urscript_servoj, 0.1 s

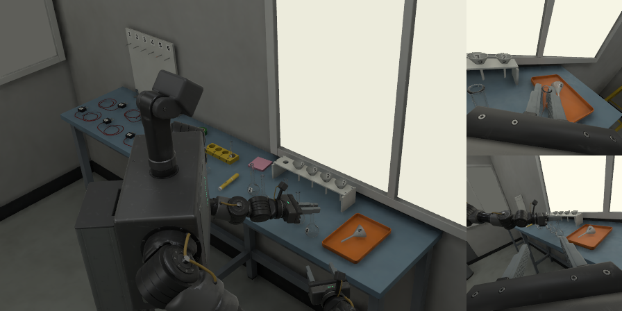R joints 46 8 -91 67 -9 35 -139, 438 169 162, -15 99 -5, 99 15 0, 60. L joints -22 28 5 97 11 -6 30, 467 517 119, 95 23 -22, 23 -97 0, 13. Torso joints 890. Camera 255 -1167 1444, -3 84 -54, 100 -1 -7
servoj([0.8076, 0.1438, -1.5848, 1.1668, -0.1505, 0.6135, -2.4235]) # right
rq_move(117) # right
servoj([-0.3802, 0.4815, 0.0852, 1.7004, 0.1876, -0.1016, 0.5295]) # left
rq_move(224) # left
set_torso([0.890])

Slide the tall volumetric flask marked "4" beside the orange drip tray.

servoj([-0.3794, 0.4807, 0.0846, 1.6970, 0.1877, -0.0986, 0.5293]) # left
rq_move(150) # left
